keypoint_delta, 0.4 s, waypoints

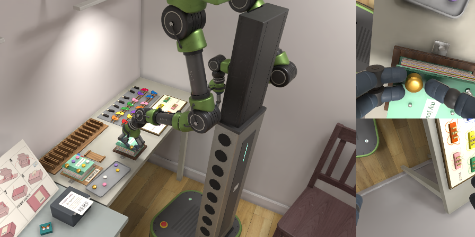R 242 990 1547, -32 91 26, -71 -41 57, 126, tips 0 -75 146, 12 74 147, -12 74 147. L -146 1127 1260, 0 100 0, -95 0 30, 19, tips 0 18 128, 12 -18 130, -12 -18 131. Base. Camera 1179, 5 59 81, 100 -8 0

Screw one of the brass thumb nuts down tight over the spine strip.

R499500501501499498501501498i500500500m500500500 L500500500496499473503500527t500501501i500499501m500500500 B500500500
